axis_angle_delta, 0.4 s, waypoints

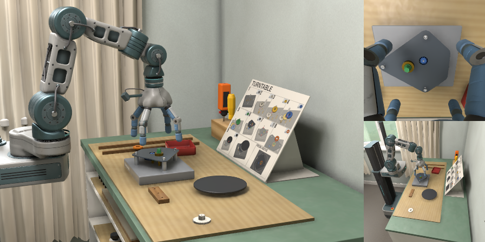R 448 -122 136, 1 1 -100, 71 70 1, 148, tips 0 -84 158, 84 0 158, 0 84 158, -83 0 158. Base. Camera -41 -1891 578, 30 93 -21, 95 -32 -2

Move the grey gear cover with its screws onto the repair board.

position: -0.1 -0.1 -0.9; rotation: -0.79 0.11 -0.60 0.3; thumb: 0.0 0.1 0.0; index: 0.0 0.0 0.0; middle: 0.0 0.0 0.0; ring: 0.0 0.0 0.0
base: 0.0 0.0 0.0
